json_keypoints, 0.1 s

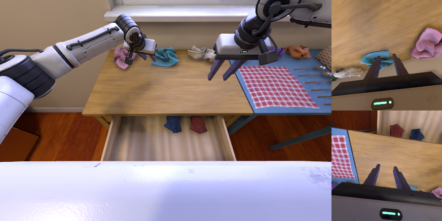R 495 -208 957, 26 0 -97, 0 100 0, 50. L 715 87 891, 59 -14 -79, 25 97 2, 44. Base. Head 0 58. Camera 139 0 1273, 53 0 -85, 0 -100 0
{"right": {"points": [463.9, -208.5, 1073.0, 495.1, -243.0, 957.0, 495.3, -173.0, 957.3]}, "left": {"points": [643.7, 104.3, 986.2, 722.9, 118.4, 891.5, 706.8, 56.6, 890.5]}, "base": [0.0, 0.0, 0.000], "head": [-0.001, 1.013]}

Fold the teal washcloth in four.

{"right": {"points": [464.0, -208.6, 1073.1, 495.1, -243.0, 957.1, 495.4, -173.0, 957.5]}, "left": {"points": [659.5, 92.1, 976.9, 741.4, 106.7, 884.7, 727.5, 44.3, 884.7]}, "base": [-0.1, 0.0, 0.000]}
